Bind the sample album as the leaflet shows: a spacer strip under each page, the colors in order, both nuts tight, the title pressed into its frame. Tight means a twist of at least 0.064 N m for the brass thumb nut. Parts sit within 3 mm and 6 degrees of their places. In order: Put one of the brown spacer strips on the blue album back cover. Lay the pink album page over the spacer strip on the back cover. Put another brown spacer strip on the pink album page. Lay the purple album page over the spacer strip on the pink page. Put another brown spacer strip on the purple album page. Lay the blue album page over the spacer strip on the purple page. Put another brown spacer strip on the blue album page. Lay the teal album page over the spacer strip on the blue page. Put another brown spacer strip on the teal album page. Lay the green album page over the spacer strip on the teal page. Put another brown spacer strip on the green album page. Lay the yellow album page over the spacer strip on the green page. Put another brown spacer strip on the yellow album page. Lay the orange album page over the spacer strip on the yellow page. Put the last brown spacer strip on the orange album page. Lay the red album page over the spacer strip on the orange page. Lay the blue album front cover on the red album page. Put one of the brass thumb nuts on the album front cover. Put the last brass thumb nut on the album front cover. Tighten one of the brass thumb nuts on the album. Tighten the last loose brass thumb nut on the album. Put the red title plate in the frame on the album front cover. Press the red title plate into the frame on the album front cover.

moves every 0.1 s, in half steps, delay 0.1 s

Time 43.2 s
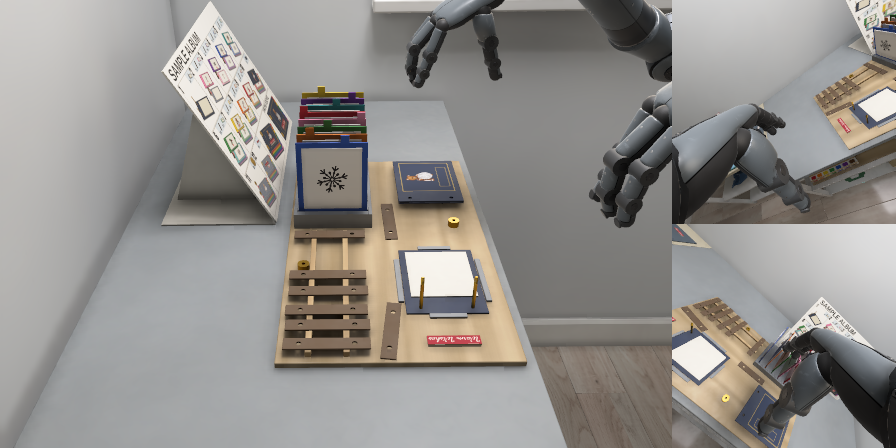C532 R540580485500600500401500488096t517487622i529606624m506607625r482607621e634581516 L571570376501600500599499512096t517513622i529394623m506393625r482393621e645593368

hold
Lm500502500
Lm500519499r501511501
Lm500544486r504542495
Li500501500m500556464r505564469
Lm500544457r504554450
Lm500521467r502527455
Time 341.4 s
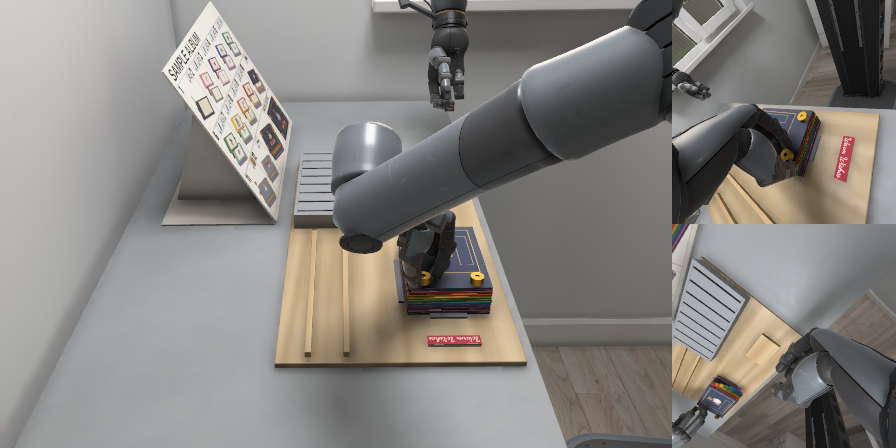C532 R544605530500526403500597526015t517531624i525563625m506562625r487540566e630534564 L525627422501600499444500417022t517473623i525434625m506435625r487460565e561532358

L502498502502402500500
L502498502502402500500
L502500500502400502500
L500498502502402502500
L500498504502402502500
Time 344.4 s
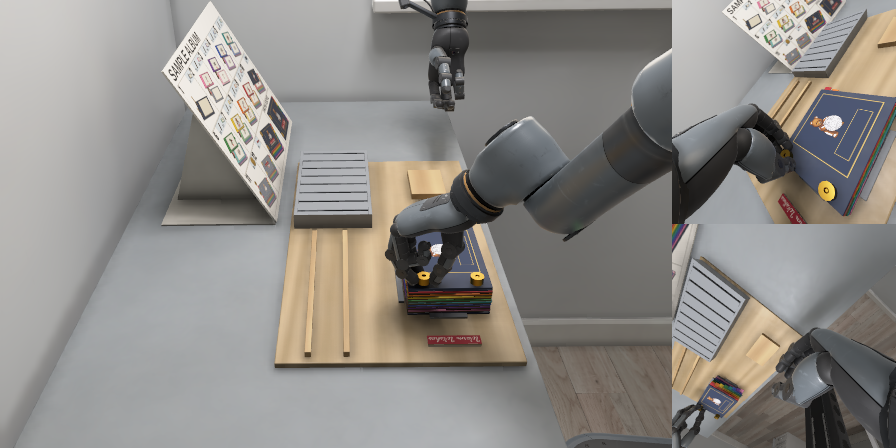C532 R544605530500526403500597526015t517531624i525563625m506562625r487540566e630534564 L526627422501600499586498448009t517467623i525441624m506441624r487459557e569522344

L498498500502600500500r500499499
L498498500500598500500
L498498500500598498500e476494542
L498498502500598498500
L500498500500598498500e472534541
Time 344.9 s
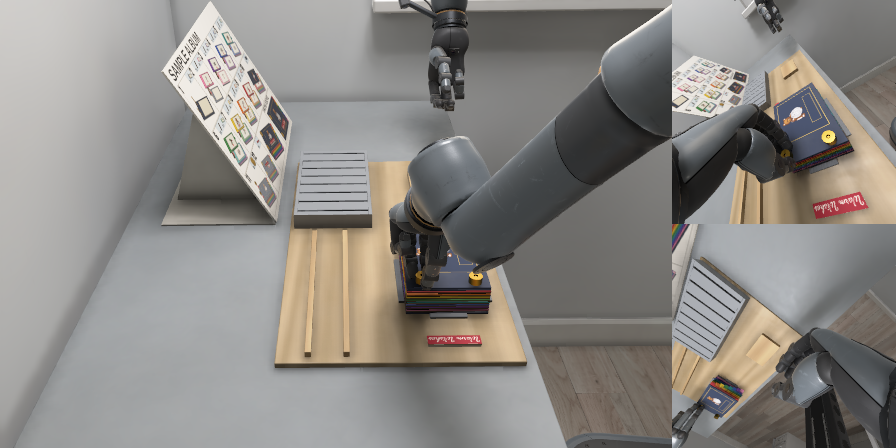C532 R544605530500526403500597526015t517531624i525563625m506562625r487540566e630534564 L526627422501600500511500401009t517467623i525441624m506441624r486458556e567518348

L500498500500598500500e474546540
L500500498498598500500
L500498500498598498500
L500498502498598498500
L502498502498598500500e480532574
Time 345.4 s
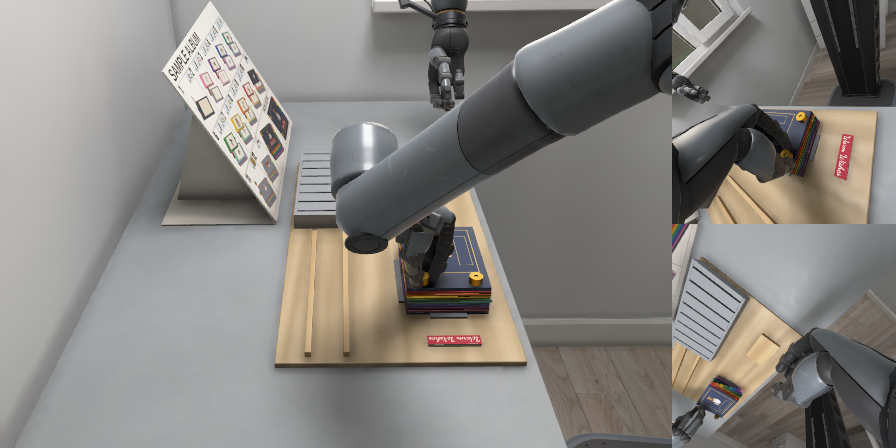C532 R544606530500526403501597526015t517531624i525563625m506562625r487540566e630534564 L525627422501600500428501431009t517467623i525441624m506441625r486458556e560527362

L502498502498598500500
L502498502498598500500
L502498502498594500500t500492498i500504499m500503499
L502498502498578500500t500497500i500501500m500501500
L502498502498552500500t500501500i500499500m500499500
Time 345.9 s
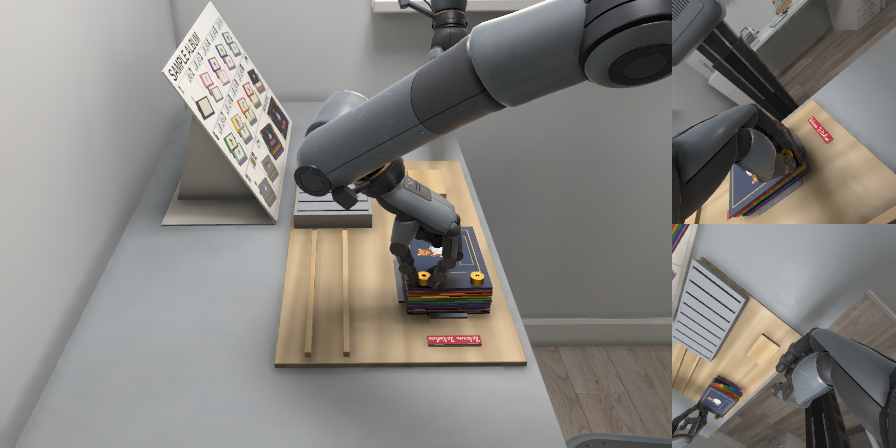C532 R544606530500526403501597526015t517531624i525563625m506562625r487540566e630534564 L525627422501600500401501512010t517467624i525441624m506441625r486458556e556533381

L502498502500510500500t500501500i500499500m500498500
L502498500500470500500t500502500i500498500m500498500
L500500500500434500500t500502500i500498500m500497500
L500500500500412500500t500503500i500496500m500496500
L500500498502404500500
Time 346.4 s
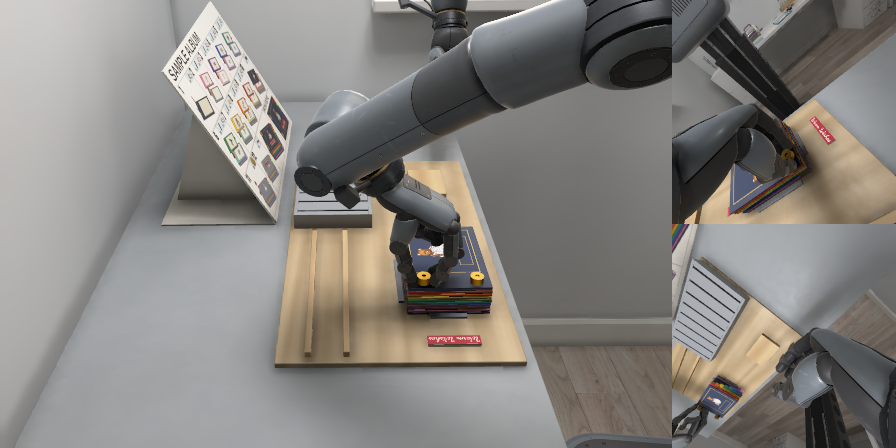C532 R544606530500526403500597526015t517531624i525563625m506562625r487540566e630534564 L525627422501600499400501492016t517470624i525438625m506438625r486458556e556533381

L500500498502404500500m500497500r500501502
Re498500500 L502500498502402500500r500501505e518480419
L502500500502400500500i500499500r500501505
L500498500502402500500r500501505
L500498500502402500500r500501505
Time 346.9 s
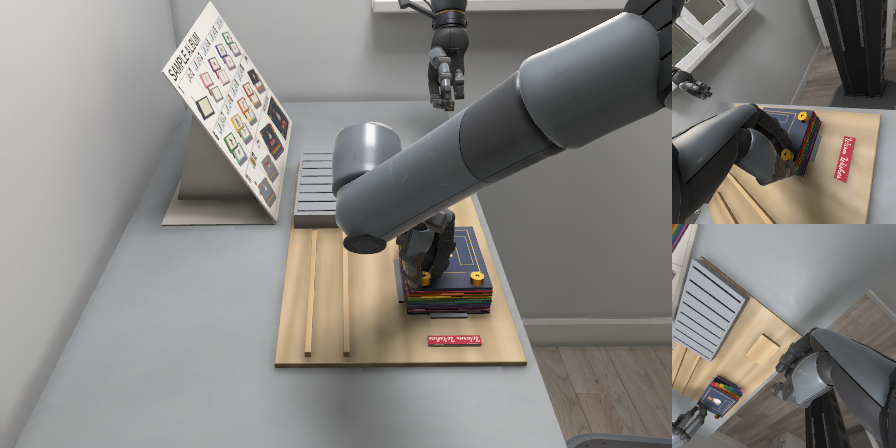C532 R544606530500526403501597526015t517531624i525563625m506562625r487540566e630534564 L526627422501600499444500417021t517472624i525435625m506434625r487459561e560529360

L500498500502402500500r500501505
L502498500502402500500
L502500500502402502500
L502498502502402502500
L500498502502402502500
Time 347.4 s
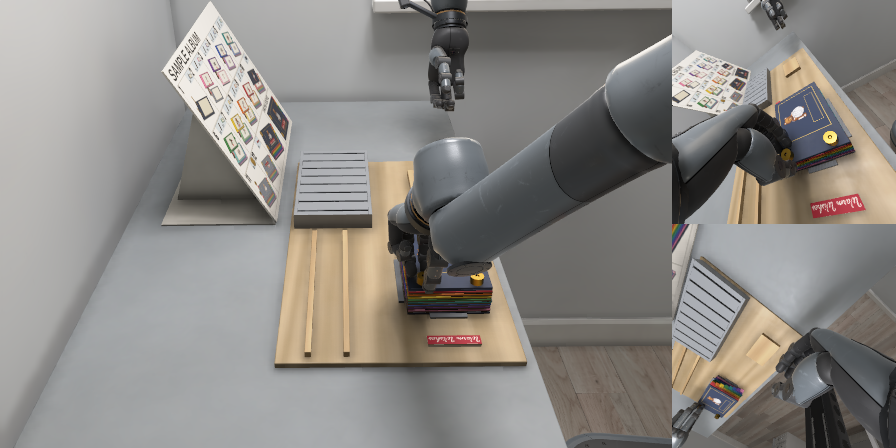C532 R544605530500526403500597526015t517531624i525563625m506562625r487540566e630534564 L526627422502600500532499405021t517472624i525435625m506434625r487460566e568522345

L500498502500402502500e493458527
L500500502500402502500e490486523
L502502498500402502500e492528503
L502502498498402500500e488554501
L502502496498402500500
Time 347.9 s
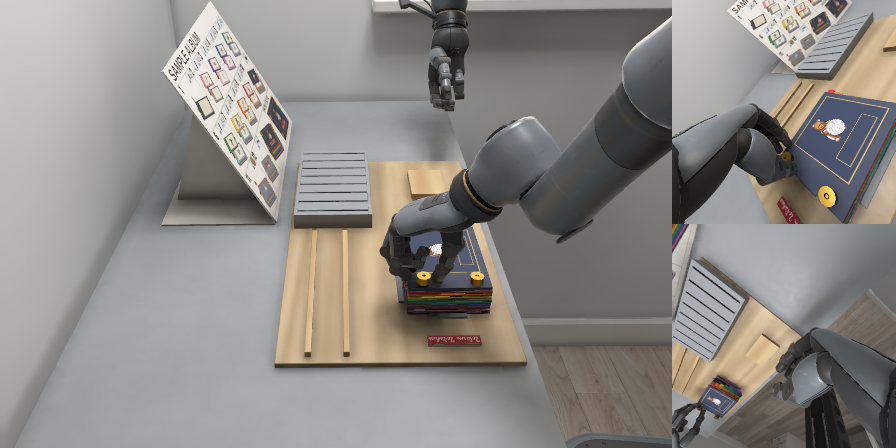C532 R544606530500526403500597526015t517531624i525563625m506562625r487540566e630534564 L525627423501600501595499468022t517473624i525435625m506434625r487460566e567518348

L502502498498404500500e468526555
L502500502498406500500t500495500i500503500m500503500
L502498502496422502500t500493500i500505500m500505500
L504500500496444500500i499505500m500505500
L502500498498470500500t500494500i499506500m500505500
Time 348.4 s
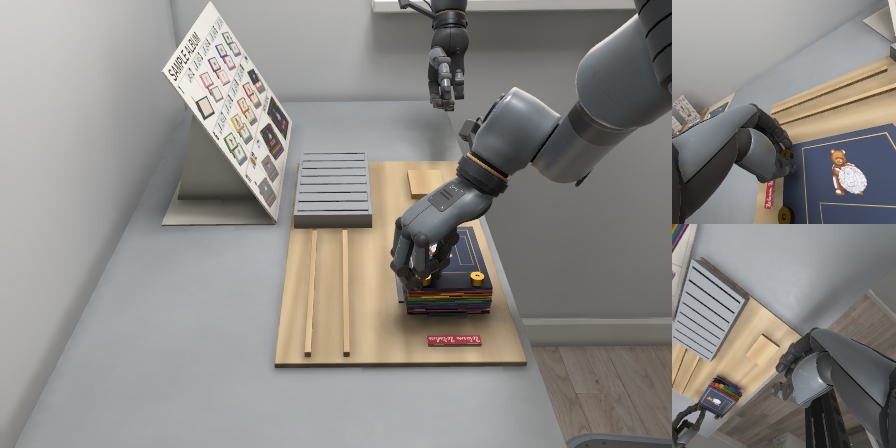C532 R544606530500526403501597526015t517531624i525563625m506562625r487540566e630534564 L526627423501600500589499546014t517468624i525438625m506438625r487460566e561527358

L500500498t500499500i499506500m500505500
Lt500496498i500502499m500501499
Lt501491497i500503498m500502498r500500499
Lt502486496i500504498m500503498r500500497
Lm500504498
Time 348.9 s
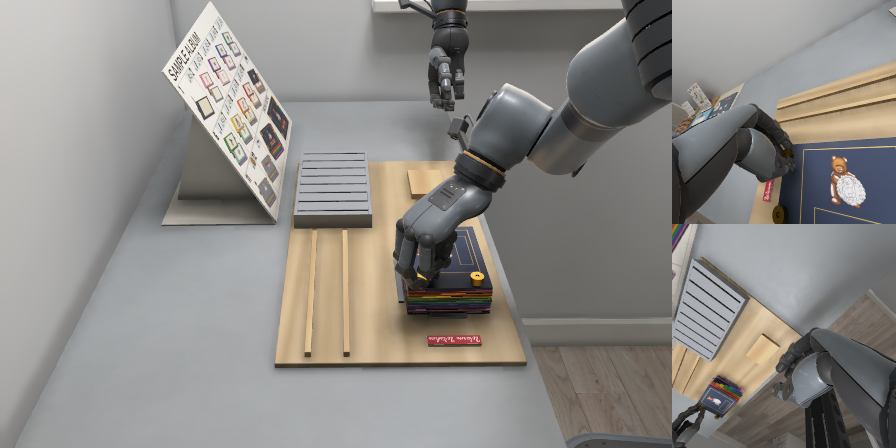C532 R544606530500526403500597526015t517531624i525563625m506562625r487540566e630534564 L526627422502600500585499553010t516467624i525440625m506440624r487460566e560528361

Li500506498r500500497
Lt501490497r500500497
L498498500500510500500t501489497
L500498500500530500500t501490497i500505498m500503499r500500497e508488485
L500498500500554502500t501492498i500504499m500502500r500500497
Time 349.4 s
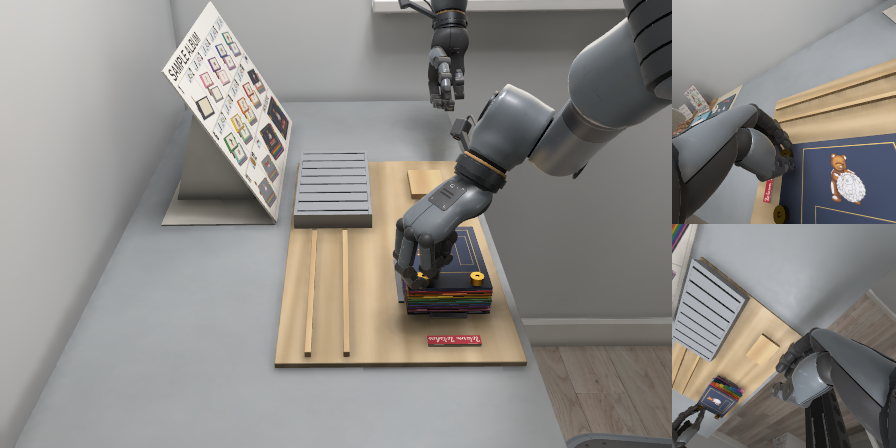C532 R544606530500526403500597526015t517531624i525563625m506562625r487540566e630534564 L526627423502600500588499548009t516466624i525440625m506440624r487460561e560528361

L500500500500578500500e521474452
L500500500502594500500t501491498i500505499m500503499r500499498
L500500498502598500500t501490497m500504498e532474443
L502500498500598500500t502489497i500506498r500499499
L502500500500600500500r500499499
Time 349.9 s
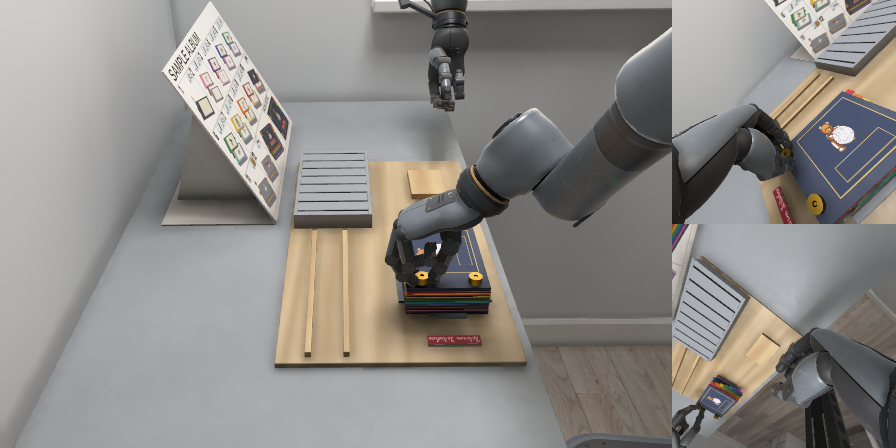C532 R544605530500526403500597526015t517531624i525563625m506562625r487540566e629534564 L526627422501600500596499473010t517466624i525439625m506440625r487459558e566522349

L500500500500598498500
L500498500500598498500r500499499
L502498500502598498500
L502498502502596498500
L502498502500596498500e476508538
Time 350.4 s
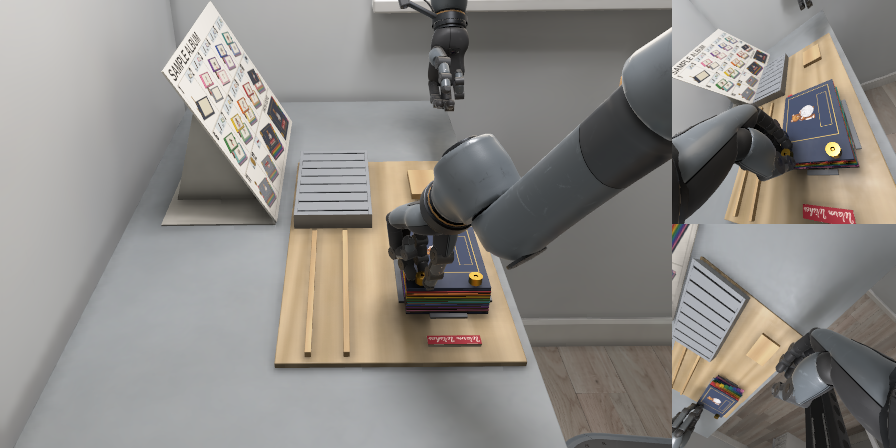C532 R544605530500526403500597526015t517531624i525563625m506562625r487540566e630534564 L526627422501600500537500407009t517466624i525439625m506440624r487458557e569518345

L502498502500598498500
L502500502500598498500e474540540
L500500502498596498500
L500500500498596498500
L502498502498596498500
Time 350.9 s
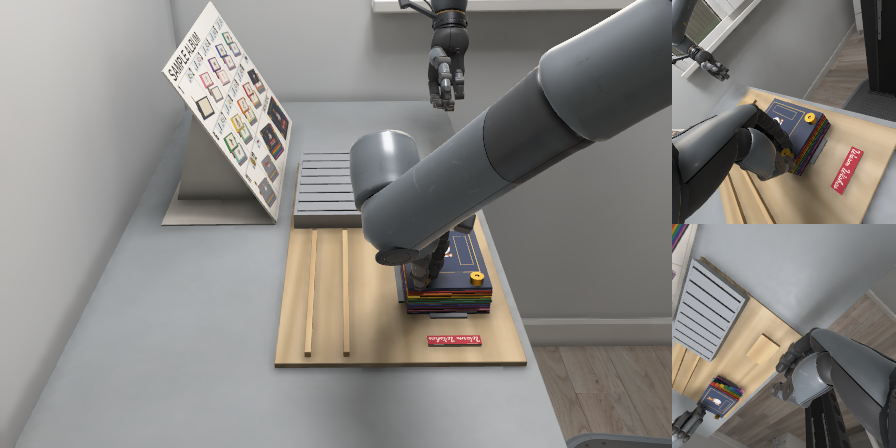C532 R544605530500526403501597526015t517531624i525563625m506562625r487540566e630534564 L525627422501600500449500414009t517466624i525439625m506441624r486458557e562525356

L502498502498598500500t500489496e479536570
L502500502500598500500
L502500502498596498500
L502498502498596500500
L502498502498586500500t501494498i500503499m500502499
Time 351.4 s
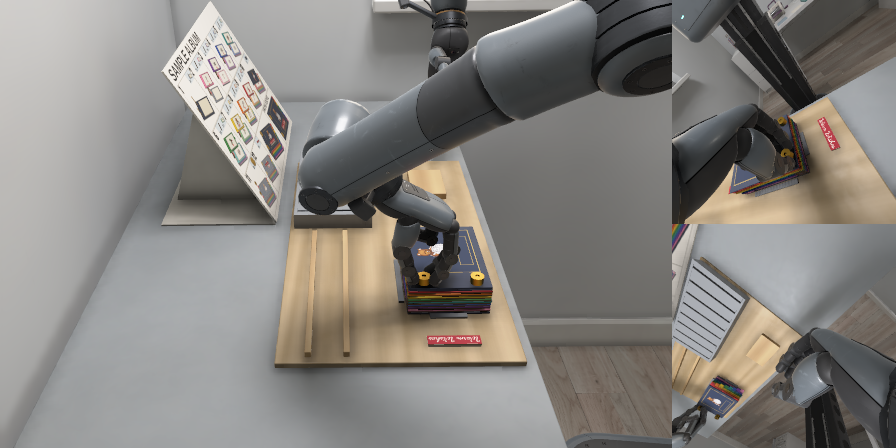C532 R544606530500526403501597526015t517531624i525563625m506562625r487540566e630534564 L525627422501600500401501488009t516466624i525439625m506440624r486458557e556533376

L502498502498566500500t501500500i500499500m500501500
Re500500502 Lt500501500m500499500e501504514
L502500500500488500500t500501500i500498500m500498500
L502500498500450500500t499501500i500498500m500497500
L502500500500422500500t500502500i500497500m500496500
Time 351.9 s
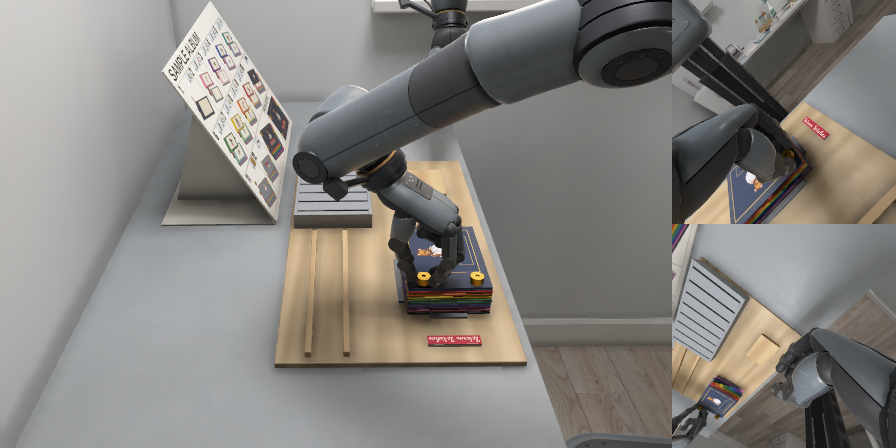C532 R544606530500526403500597526015t517531624i525563625m506562625r487540566e630534564 L525627422501600500401502516014t517469624i525438625m506439624r486458557e556534384

L502500500500406500500t500504500i500497500m500496500
L502500498500402500500
L500500498502402500500r500500501
L500500500502400500500r500501505
L500500500502400500500
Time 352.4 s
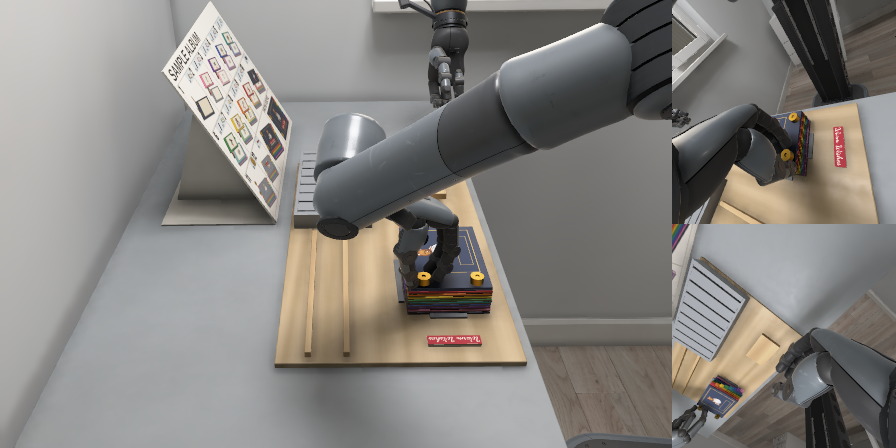C532 R544605530500526403500597526015t517531624i525563625m506562625r487540566e630534564 L525627422502600499424501436021t516473624i525434625m506435624r487458557e558534365

L502500502502400502500t500499500r500501505e534470421
L502498502502402502500r500501505
L502498502502402500500r500501505
L500498500502400500500
L500498500502400500500
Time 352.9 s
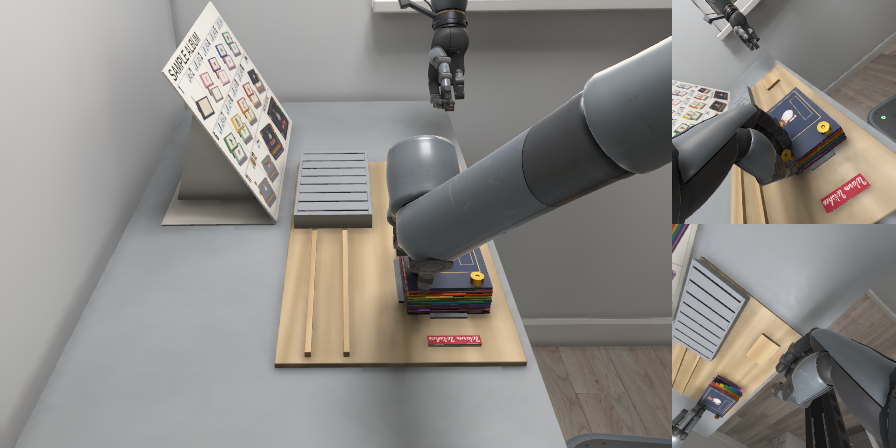C532 R544605530500526403500597526015t517531624i525563625m506562625r487540566e630534564 L526627422502600499504499400021t516472624i525434625m506435624r487460566e567527347

L500498502502402502500
L502500504502402502500e493442531
L500498504502400502500e488456537
L500500498500400502500e487494525
L502502496498402502500e490538501
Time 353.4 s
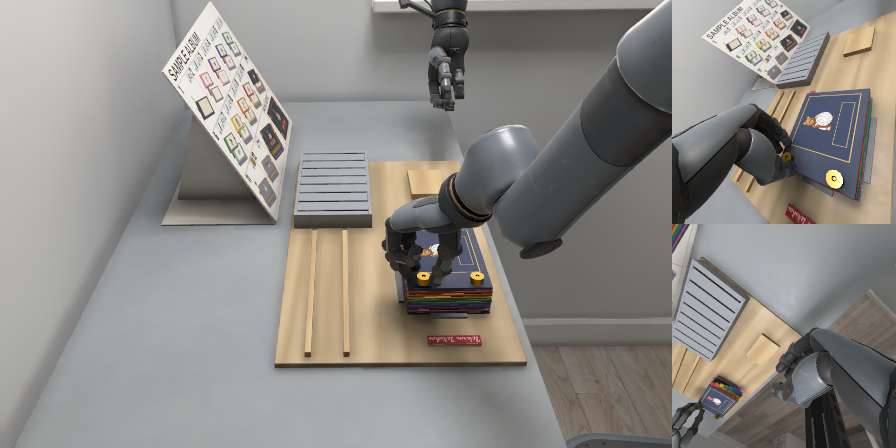C532 R544606530500526403500597526015t517531624i525563625m506562625r487540566e630534564 L525626423502600501582499443022t516473624i525434625m506435624r487460567e567514349

L502502496498402500500t501499499e485554505
L502502496498400498500
L504502498498402500500
L504500500498412502500t500496500i500505500m500505500e472522559
L502500500498432502500t500497500
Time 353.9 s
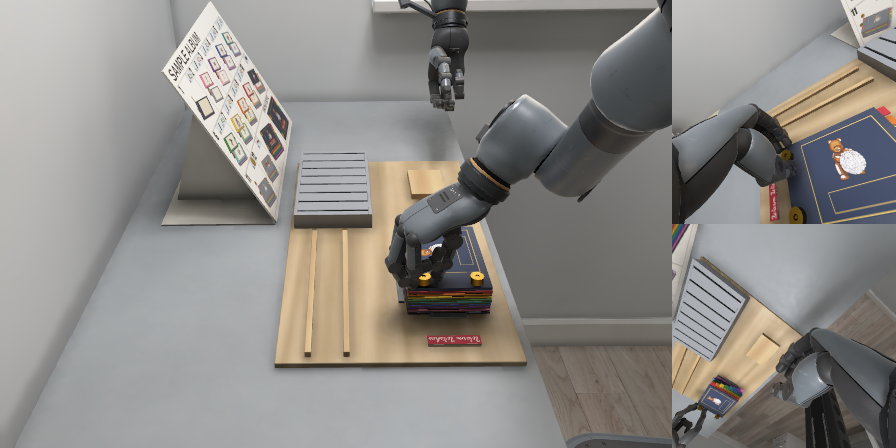C532 R544605530500526403500597526015t517531624i525563625m506562625r487540566e630534564 L526627422502600501596498529020t517472623i525434625m506435624r487460567e563524355

L502498500498456500500t500497500i500505500m500505500
Lt500497500i499506500m500505500
L502500498498496500500t500497500i500503500m500500499
Lt500501500i500502499m500501499
L502500500t500497499i500503499m500502499
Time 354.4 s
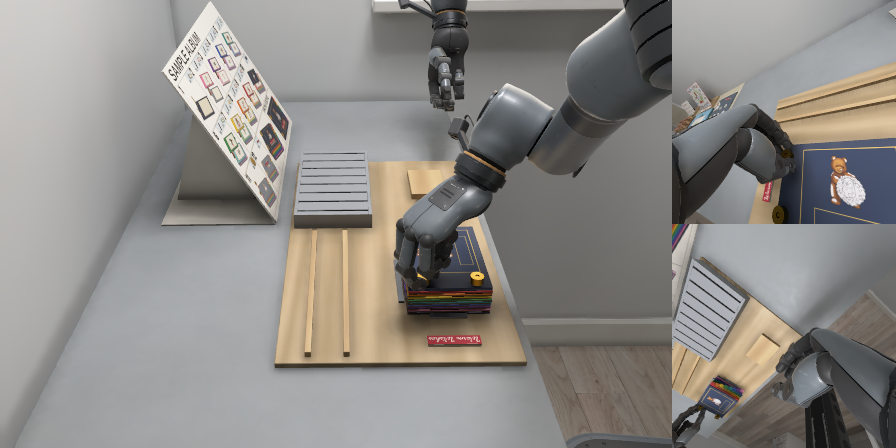C532 R544606530500526403501597526015t517531624i525563625m506562625r487540566e630534564 L526627422501600500585499553012t517468624i525440625m506440625r487460567e560527362

Lt500494498i500505498m500505499r500500497
Lt501491497i499506498m500506498
Lm500505498r500500497
L500500500500510500500t501487496i499508497m500506497r500500497
L500500500500530500500t502484495i499510497m500508497r500500497
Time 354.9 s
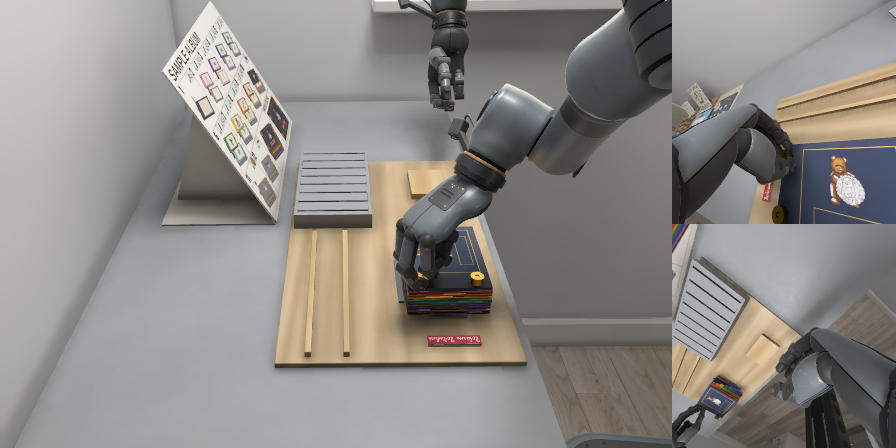C532 R544606530500526403501597526015t517531624i525563625m506562625r487540566e630534564 L526627422501600500585499552010t517467623i525441625m506441624r487460564e560527362

L500498500500554500500t501489497i499507498m500505498e513480467
L500500498500578500500r500500497
L500500498500594500500t501488496m500506497e530476439
L502500498500598500500t501486495i499507497m500507497r500499497e535488433
L500500498500598500500t501484495i499508497
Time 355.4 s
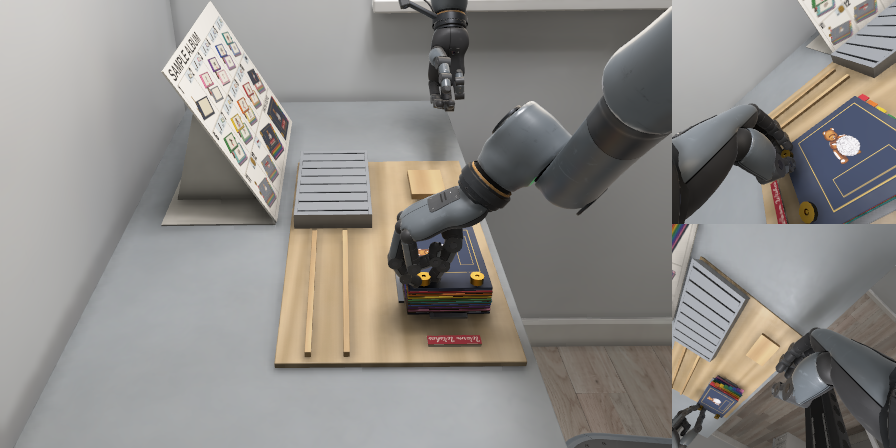C532 R544606530500526403500597526015t517531624i525563625m506562625r487540566e630534564 L526627423501600499599499490009t517467623i525441625m506441624r487460559e564522352

L498500498502598500500t501483494i499509496m500508496r500499498
L498500498502598498500i499509497r500499499
L498498500500598498500i499508497r500499499
L498498500500596500500
L498498500502596500500e483496528
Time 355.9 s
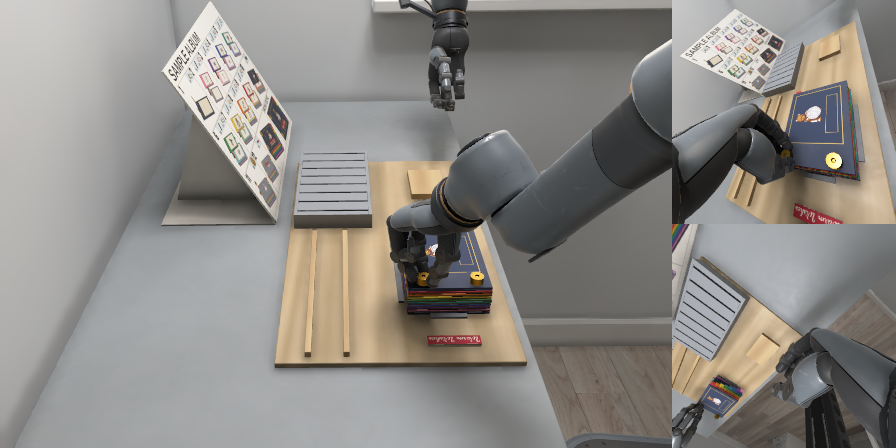C532 R544605530500526403500597526015t517531624i525563625m506562625r487540566e630534564 L526627422501600499553499415008t517467623i525442624m506441624r487458557e569519344

L498498500500598498500
L498498500500598498500e471522545
L498498500500598500500e472540543
L500498500500596500500e473544546
L500498500498598500500
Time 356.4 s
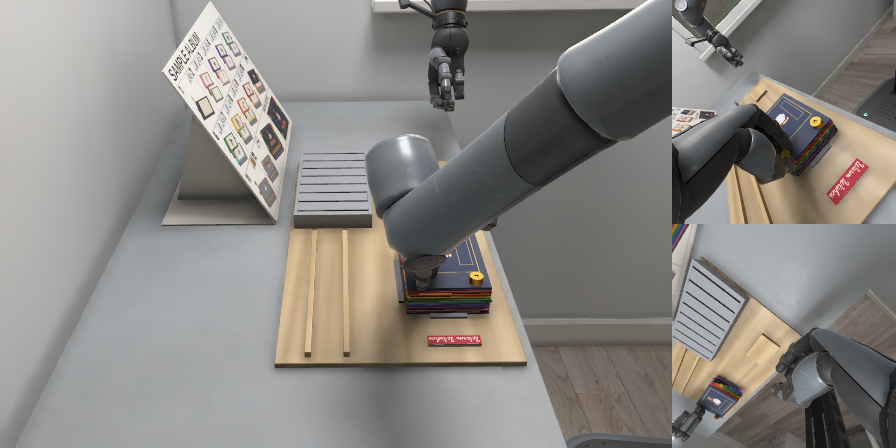C532 R544605530500526403501597526015t517531624i525563625m506562625r487540566e630534564 L526627422501600500465500406008t516467623i525442624m506441624r487458557e564523353

L498498502498598498500
L498498504498598498500
L500498504500596500500e482532577
L500498504500596500500
L500498504498598502500
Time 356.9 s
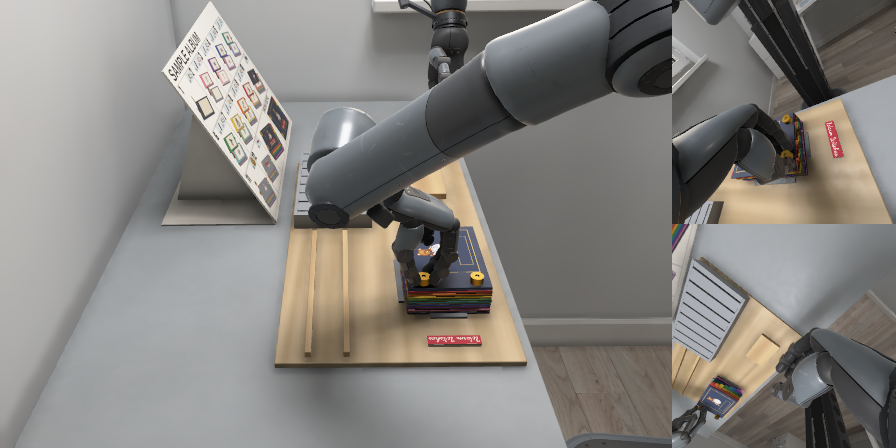C532 R544606530500526403501597526015t517531624i525563625m506562625r487540566e630534564 L525627422501600500405501469008t516467623i525442624m506441624r487458557e557531372

L502498504498588502500t501492498i500504499m500504498
L502498502498568500500t500499500i500500501m500501500
L502498502t500501500i500499500m500499500
L502498502500488500500t500501499i500498499m500498500
L502500502500448500500t500501499i500498499m500497500
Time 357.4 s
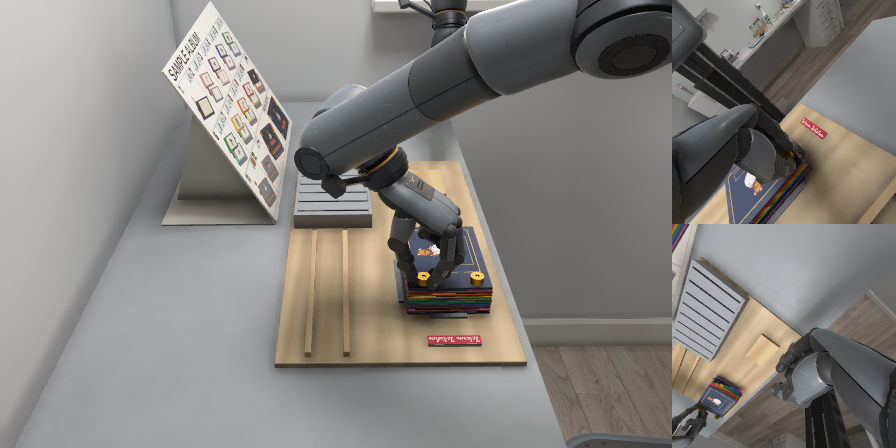C532 R544606530500526403500597526015t517531624i525563625m506562625r487540566e630534564 L525627422501600499403501525012t517469623i525441625m506440624r487458557e556533385

L500500500500422500500t500502500i500497500m500497500
L500500500502408500500t500502500m500497500
L500500500502402500500
L500500498502402500500i500497500m500498500r500501504
L500498498502402500500m500498500r500501505
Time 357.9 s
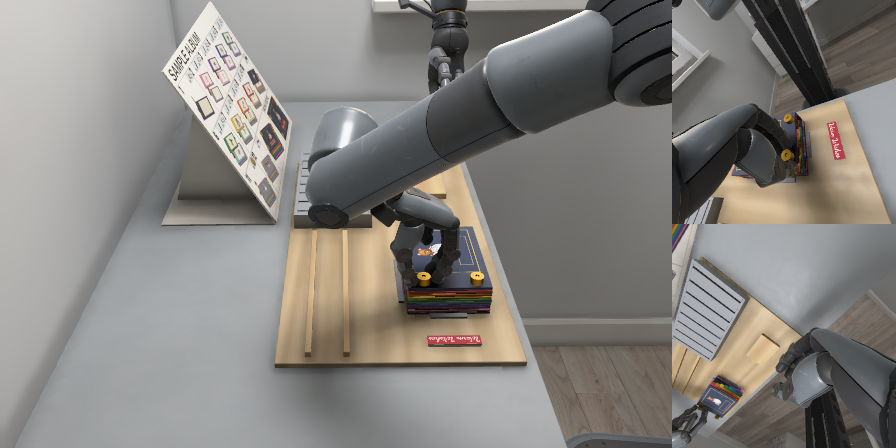C532 R544606530500526403500597526015t517531624i525563625m506562625r487540566e630534564 L526627422502600499414501450018t516471623i525437624m506437624r487458557e557533371

L500498500502402500500t500500501r500501505
L502500502502402500500r500501506e532470425
L502500502502402502500r500501505
L500498500502402502500
L500498500502402500500r500500502
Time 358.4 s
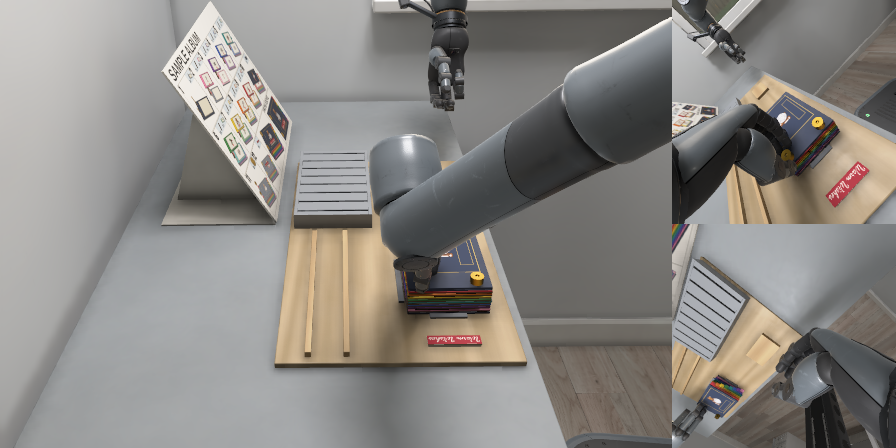C532 R544605530500526403500597526015t517531624i525563625m506562625r487540566e630534564 L526627422502600499487500401020t516472624i525435624m506435624r487460565e565526350

L500498500502402500500
L500500500500402502500
L502500504500402502500
L500498504502402502500e491466529
L500500500500402502500e490504515
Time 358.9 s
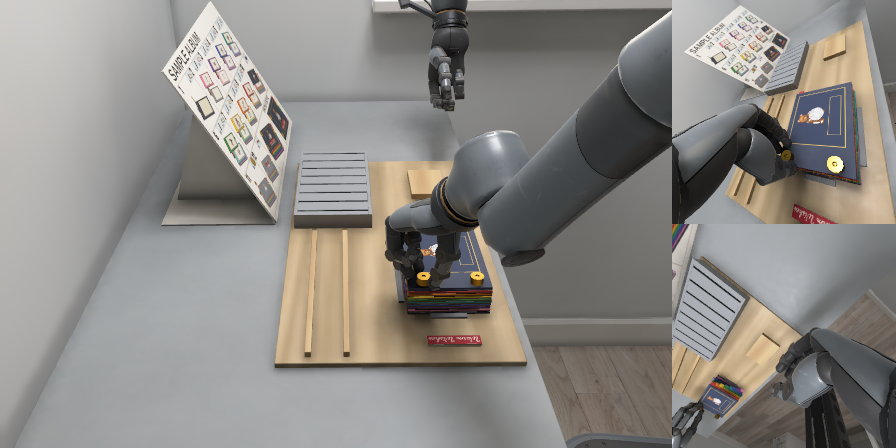C532 R544605530500526403500597526015t517531624i525563625m506562625r487540566e630534564 L526627423502600501570499429020t516472624i525435624m506435624r487460567e568516347

L500502498498402502500e490542499
L502502496498402500500
L502502496498402500500
L500500500498402500500
L502500502496414500500t500494500i500504501m500504501e472526559
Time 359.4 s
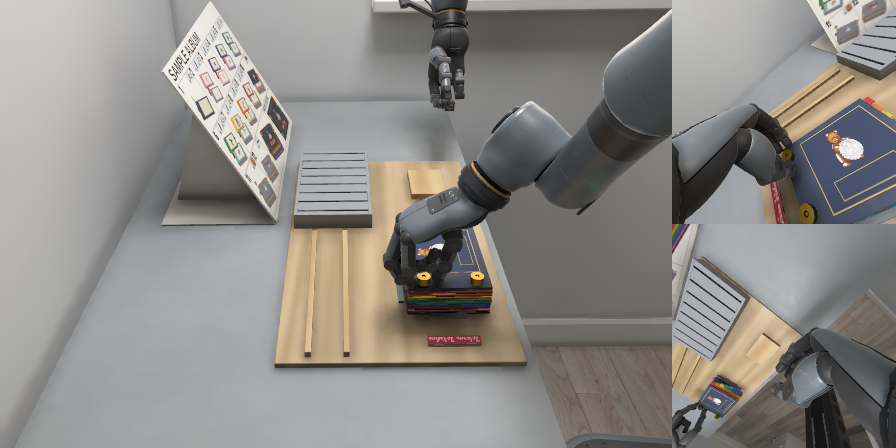C532 R544605530500526403500597526015t517531624i525563625m506562625r487540566e630534564 L526627422502600501599498512020t516472624i525435624m506435624r487460567e564523352

L502500502496434502500
L502500500498458502500t500494500i500505500m500504500
L502500498498480500500t501499500i499507500m500506500
Li499507499
L500500500i500502499m500505500
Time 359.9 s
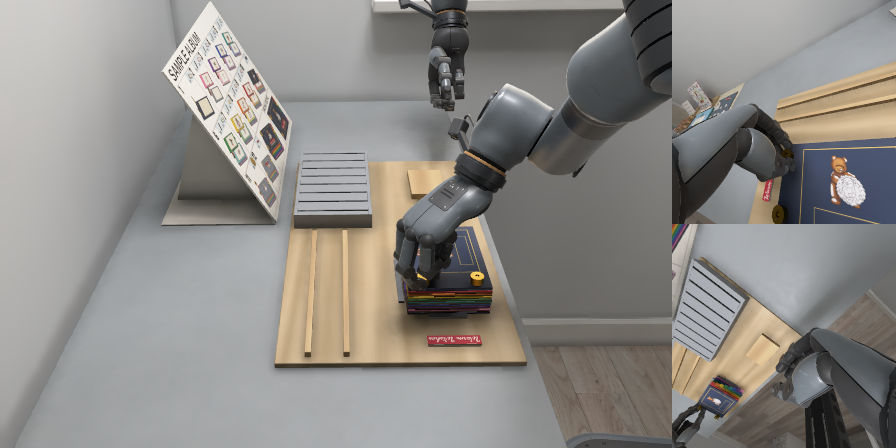C532 R544605530500526403500597526015t517531624i525563625m506562625r487540566e630534564 L526627422501600500584499554012t517468624i525440626m506440625r487460567e560528362

Lt500492498i500504498m500501499
Lt501484495i499507497m500503497r500500498
Lt502479493i499510497m500506496r500500497
L500500500500510500500t502484495i499509497m500506497
L498498500500530500500i499510497r500500497e505484486
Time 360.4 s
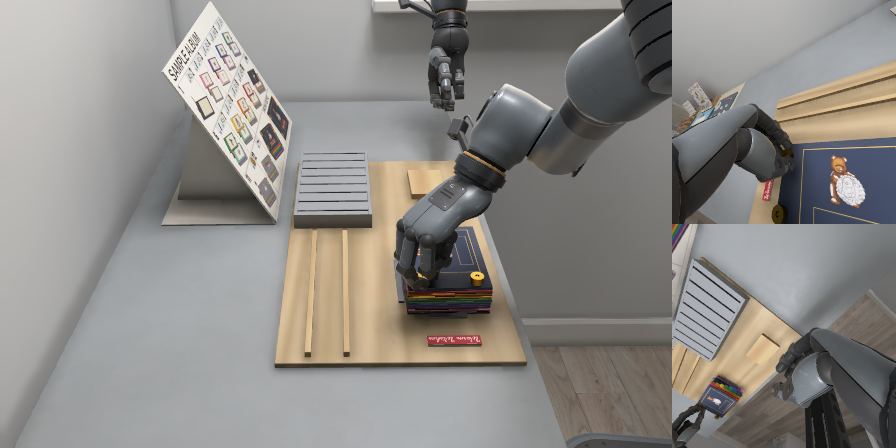C532 R544606530500526403500597526015t517531624i525563625m506562625r487540566e630534564 L526627423502600500585499553009t516466623i525440625m506441624r487460565e560528362

L498498500500552500500r500500497
L500500500502574500500t502484495
L502500500502588500500t503482494i499511496m500507497r500500497e528478442
L502500500502592500500t503480493i499512496m500508496
L502500500500594500500r500500497e534496439
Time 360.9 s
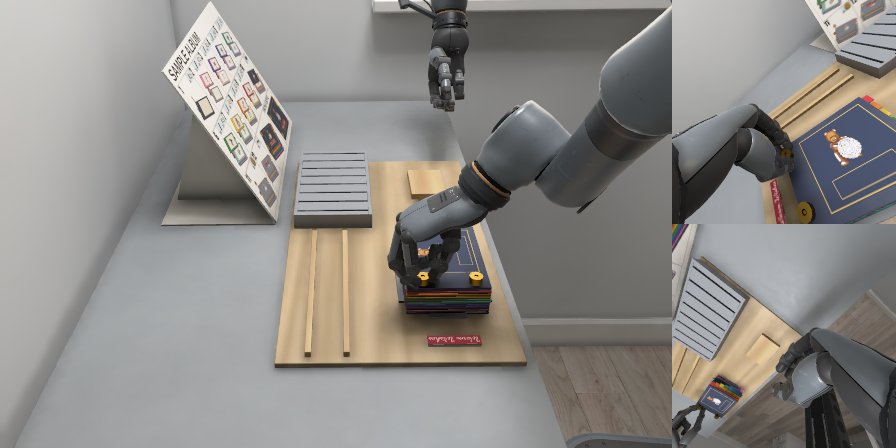C532 R544606530500526403500597526015t517531624i525563625m506562625r487540566e629534564 L526627423501600500600499494008t516466623i525441625m506442624r487460560e564523353

L502498500500594500500t503480493r500499497
L502498500500592498500
L500498500500592498500
L500498502502592500500r500499499
L500498502502590500500
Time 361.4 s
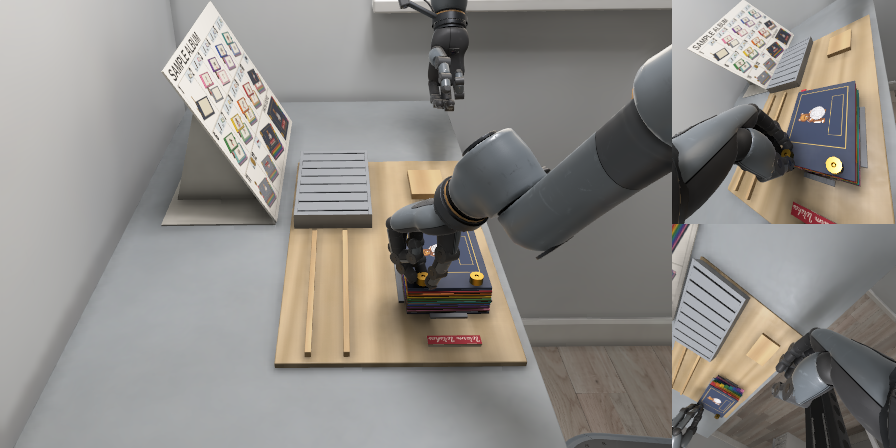C532 R544605530500526403500597526015t517531624i525563625m506562625r487540566e630534564 L526627422501600499560499420008t516466624i525441625m506442624r487459557e570520343

L500498502500590498500e478492540
L500498502500592498500
L500498502500592498500e474528540
L500498502498592498500e476542536
L500500502498592500500
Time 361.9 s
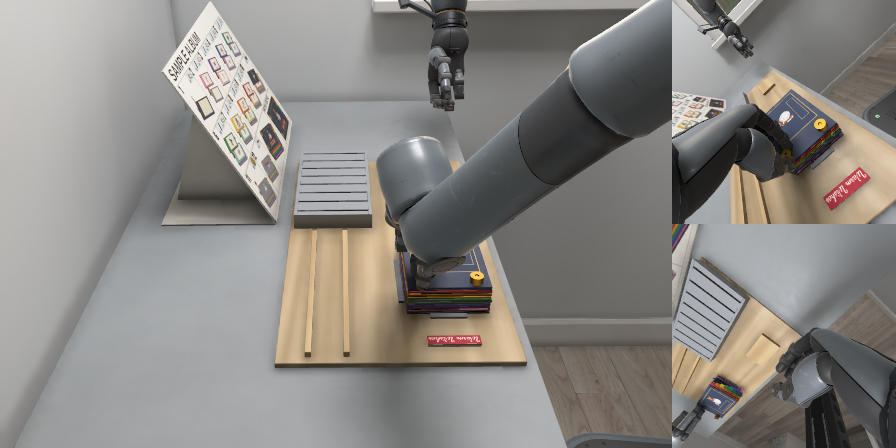C532 R544605530500526403500597526015t517531624i525563625m506562625r487540566e630534564 L526627422501600500478501402008t516466624i525441625m506442624r487458557e564521352

L500500502498592500500
L500498502498582498500
L500498502500564498500
L500498502500552500500
L502498502500548500500
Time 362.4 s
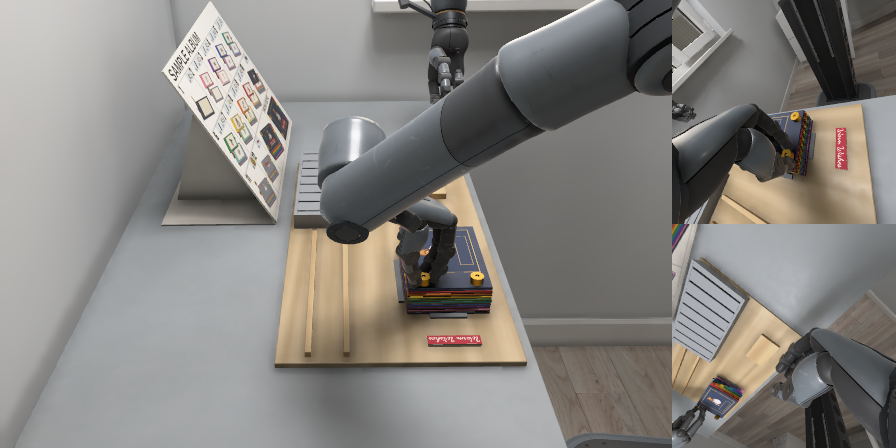C532 R544606530500526403501597526015t517531624i525563625m506562625r487540566e630534564 L525627422502600500418501442008t516466624i525441625m506442624r487458557e558529366

L502498502500546500500t504481494m500506498r500499500e493520531
L502498502498546500500t503485495i499509496m500504498
L502500500498548500500t502484495i499510496
L502500500500548502500t500483494i499511496m500505498
L502498500500546502500t499482494
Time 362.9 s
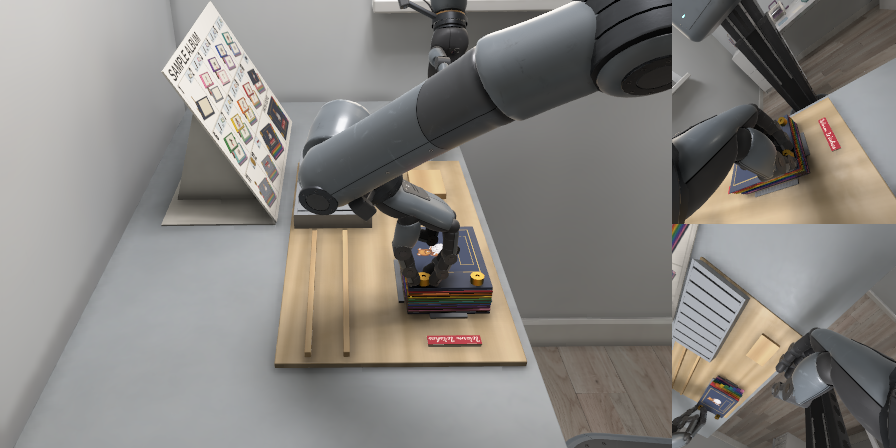C532 R544606530500526403501597526015t517531624i525563625m506562625r487540566e630534564 L525627422502600500401502483008t519466624i525441625m506443624r486457556e556533376

L502498500498548500500t499480493i499512496m500506498
L500498500498548500500t499479492m500506497
L502498500500548500500
L502500500500536500500i499513495
L502500500500518500500t499483494i499513495m500504498
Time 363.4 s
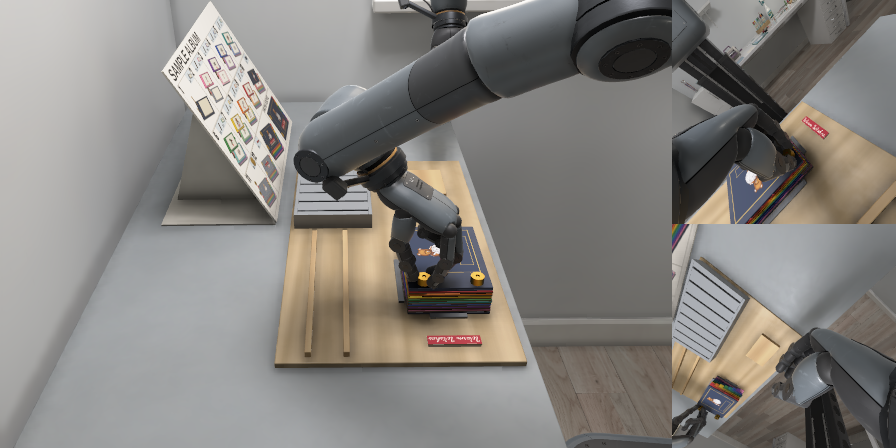C532 R544606530500526403501597526015t517531624i525563625m506562625r487540566e630534564 L525627422501600500404501526007t518466624i525440625m506444624r486457556e556533385

Lt499481493i499514495
L502498498t499480493m500504498
hold
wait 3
Lt499489497i499508498m500502499
Lt500499500i500501500m500501500
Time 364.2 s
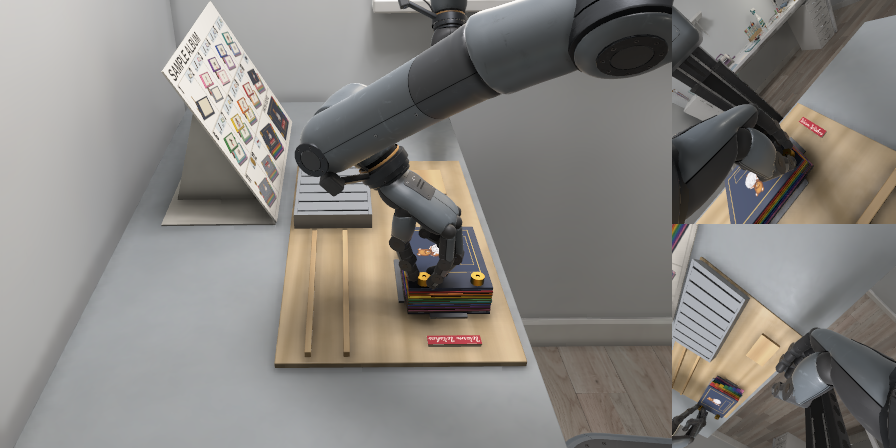C532 R544606530500526403501597526015t517531624i525563625m506562625r487540566e630534564 L525627422501600500405501531008t518466624i525439625m506444624r486457556e556533386

Lt500501500i500499500m500499500
Lt500501500i500498500m500498500
L500498498t500501500i500498500m500497500
Lt500501500i500497500m500496500
Lt499504499i500495499m500493500r500501503
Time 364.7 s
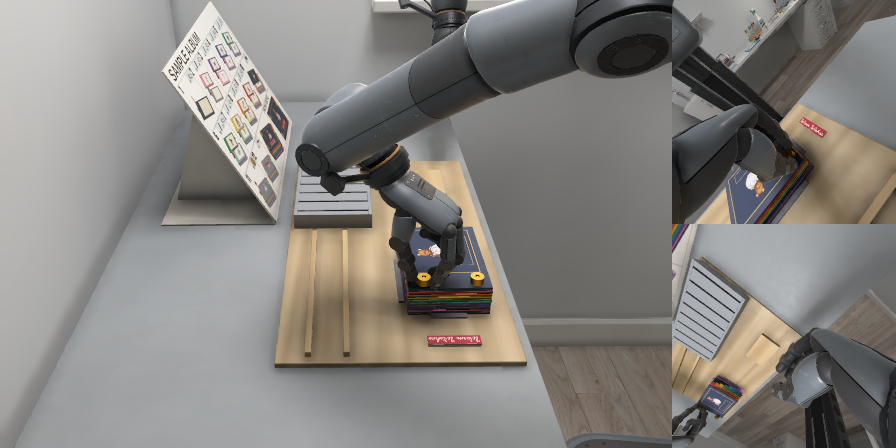C532 R544605530500526403500597526015t517531624i525563625m506562625r487540566e630534564 L525627422501600500405501530013t518469624i525437626m506442624r486457556e556533386

Lt499505499i500497499m500493500r500501505
Lt499503499m500495501r500501505
Lt499501500r500501505
Lt499499500i500501500r500501505
Lr500501504
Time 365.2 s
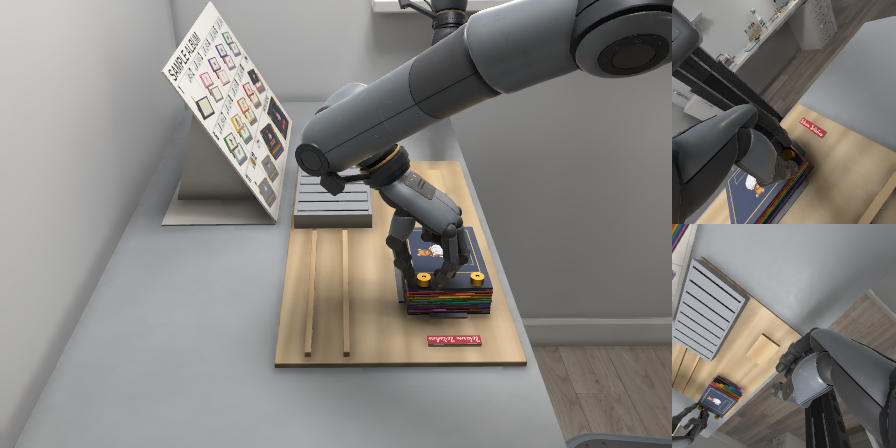C532 R544605530500526403500597526015t517531624i525563625m506562625r487540566e630534564 L525627422501600500405501530023t517473623i525434625m506434624r487458562e556533386

Lr500501503
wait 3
Rt500499500i500501500
Rt500491501i501511502m500495496
Rt499476502i502526503m500482478
Rt500464500i503534500m500480461
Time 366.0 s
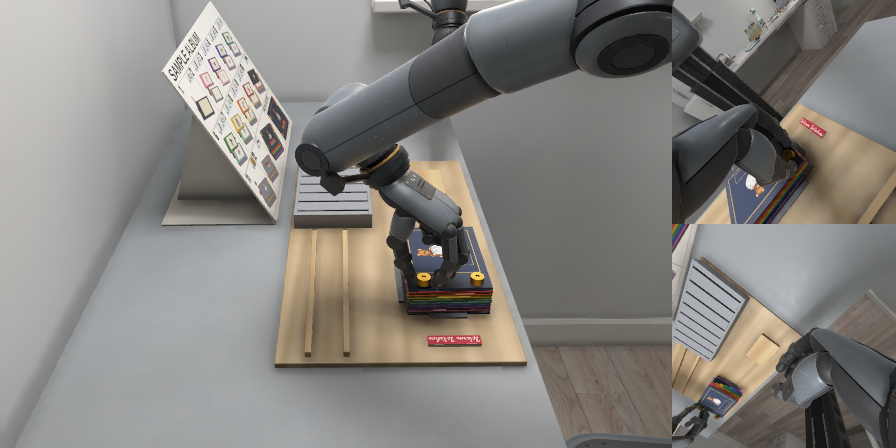C532 R544605530500526403500597526018t517529624i525565625m506562624r487540566e630534564 L525627422501600500405501530021t517472623i525435625m506434625r487460566e556533386

Rt500465497i503531496m500488458
Rt501477496m500498475
Ri501511497m500500489
Rm500501495
hold
